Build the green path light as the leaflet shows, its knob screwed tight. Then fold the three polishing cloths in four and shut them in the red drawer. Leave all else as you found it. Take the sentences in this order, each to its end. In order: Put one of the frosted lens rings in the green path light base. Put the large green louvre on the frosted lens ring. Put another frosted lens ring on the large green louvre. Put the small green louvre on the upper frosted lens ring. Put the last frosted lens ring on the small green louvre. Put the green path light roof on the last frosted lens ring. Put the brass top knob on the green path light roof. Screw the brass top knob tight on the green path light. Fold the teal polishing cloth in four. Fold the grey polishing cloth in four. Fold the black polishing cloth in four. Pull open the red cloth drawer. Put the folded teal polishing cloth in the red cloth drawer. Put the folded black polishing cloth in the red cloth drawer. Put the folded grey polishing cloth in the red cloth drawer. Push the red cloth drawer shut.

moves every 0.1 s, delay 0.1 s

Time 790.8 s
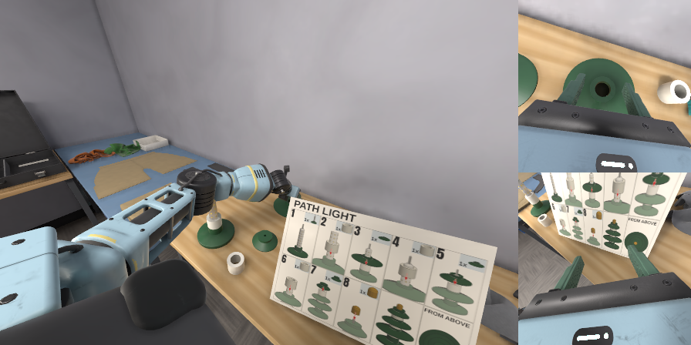C528 R574598258485555582598501517080e611566141 L539627418540571558582500443068e459566340 E543529

L502504502
hold
hold
hold
L500501500
L500503500
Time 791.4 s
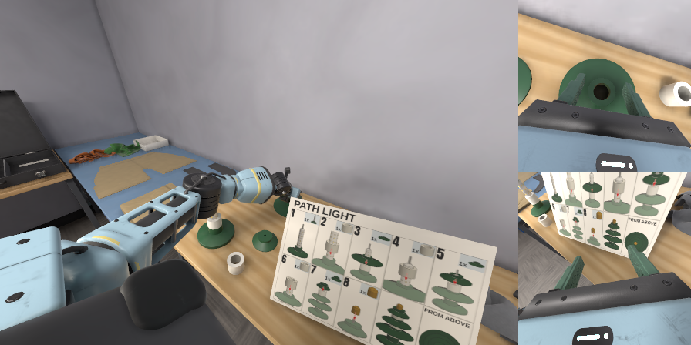C528 R574598258485555582598501517080e611566141 L540628418540571558582499443068e461567339 E543529

L500503500
L500503500
L500503500
L500503500
L499503500
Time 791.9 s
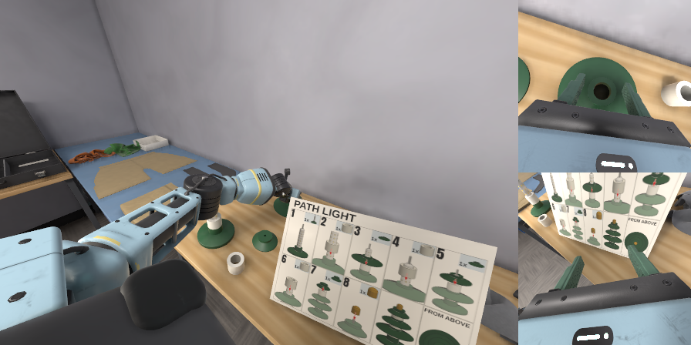C528 R574598258485555582598501517080e611566141 L540629418540571558582499443068e461568339 E543529

L499503500
L500503500500500501500
L500503500
L500503500
L500502500
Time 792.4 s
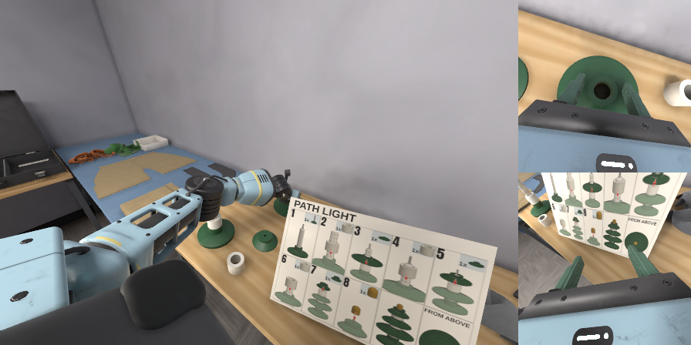C528 R574598258485555582598501517080e611566141 L540631418540571558582500443068e462568339 E543529

L500502500
L500503500
L500503500
L500503500
L500503500
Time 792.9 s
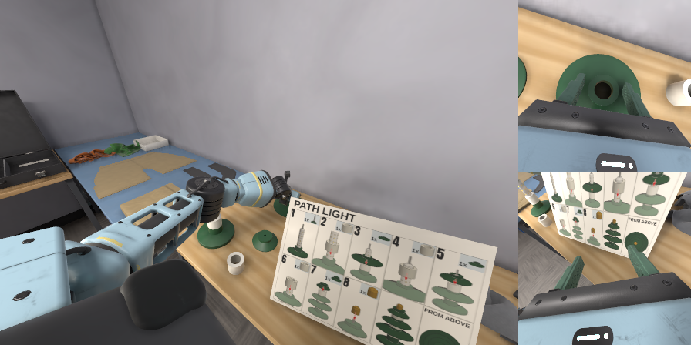C528 R574598258485555582598501517080e611566141 L540632418540571558582500443068e462569338 E543529

L500503500
L501503500
L500503500
L500503500
L499502500
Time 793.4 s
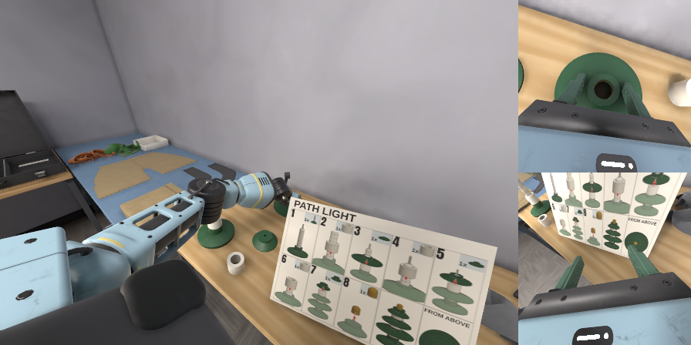C528 R574598258485555582598501517080e611566141 L540634418540571558582500443068e463570338 E543529

L500502500
L500503500
L500500500
hold
hold
